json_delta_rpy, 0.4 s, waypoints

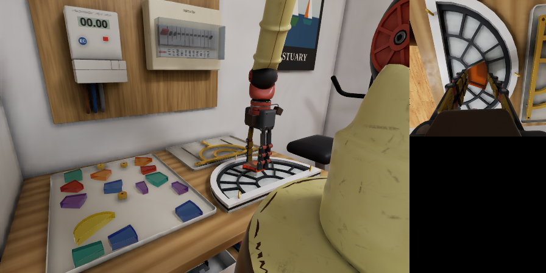R 360 -399 66, 0 1 -100, 93 -38 0, 52. Base. Camera 92 251 361, 57 -76 -30, -80 -60 0

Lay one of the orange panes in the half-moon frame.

{"arm": {"position": {"x": -1.9, "y": -4.6, "z": -0.7}, "rotation": {"roll": -0.4, "pitch": 0.1, "yaw": 0.3}, "grip": 0.36}}
